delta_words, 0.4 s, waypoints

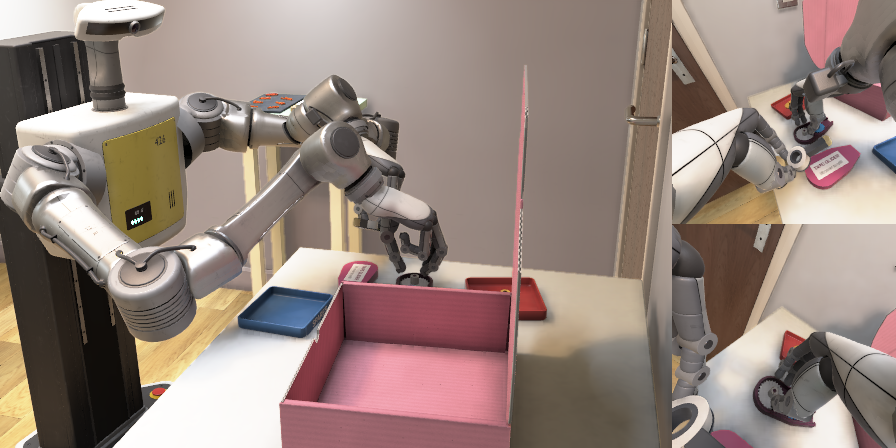R 112 509 1173, 8 99 8, 97 -6 -23, 24, tips 15 29 134, 26 70 135, 6 69 135, -11 44 65. L 50 470 1281, -15 92 -36, -92 0 38, 3, tips 16 -37 134, 17 -64 135, 7 -48 67, -11 -47 60. Base. Camera 551, -1 35 94, 100 3 0

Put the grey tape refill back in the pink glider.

R left 19 up 55 near 52 tipnear 2 tipleft 1 open 3t500500500i500502500m501503500r500499505 L right 15 down 5 near 37 tipaway 4 ccw 4 tipright 8 close 3t505485495i502516494m500500500r500501500
